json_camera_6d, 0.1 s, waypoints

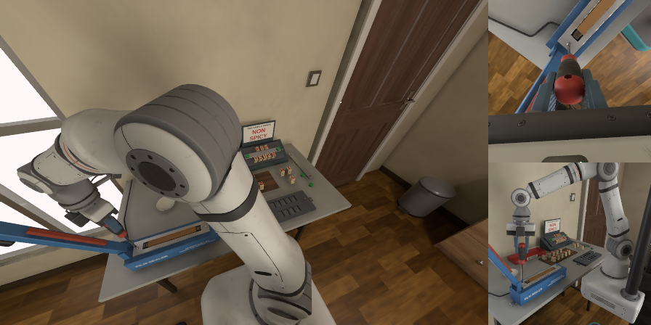R -394 186 484, -1 74 67, 92 28 -29, 31. Base. Camera 724, 0 -74 -67
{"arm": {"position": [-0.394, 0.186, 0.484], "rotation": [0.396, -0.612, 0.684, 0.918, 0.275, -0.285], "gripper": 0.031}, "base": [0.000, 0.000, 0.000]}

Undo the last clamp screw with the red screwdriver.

{"arm": {"position": [-0.396, 0.190, 0.488], "rotation": [0.726, -0.457, 0.514, 0.688, 0.496, -0.529], "gripper": 0.000}, "base": [0.001, 0.000, 0.000]}
